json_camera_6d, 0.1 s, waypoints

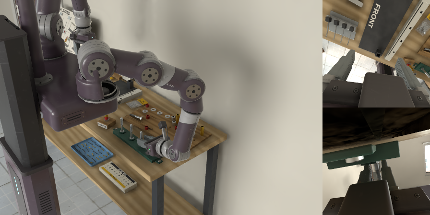R -73 134 1622, -62 -13 77, -76 32 -56, 25. L -353 -238 1882, 0 86 51, 83 28 -48, 94. Base. Camera 1749, 0 -86 -52
{"right": {"position": [-0.073, 0.134, 1.622], "rotation": [0.178, 0.937, 0.300, -0.762, 0.324, -0.561], "gripper": 0.025}, "left": {"position": [-0.353, -0.238, 1.882], "rotation": [0.555, -0.426, 0.714, 0.832, 0.285, -0.476], "gripper": 0.094}, "base": [0.000, 0.000, 0.000]}

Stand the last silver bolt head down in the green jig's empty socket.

{"right": {"position": [-0.063, 0.092, 1.585], "rotation": [0.162, 0.967, 0.198, -0.820, 0.244, -0.517], "gripper": 0.025}, "left": {"position": [-0.352, -0.238, 1.883], "rotation": [0.555, -0.426, 0.714, 0.832, 0.285, -0.476], "gripper": 0.094}, "base": [0.001, 0.000, 0.000]}
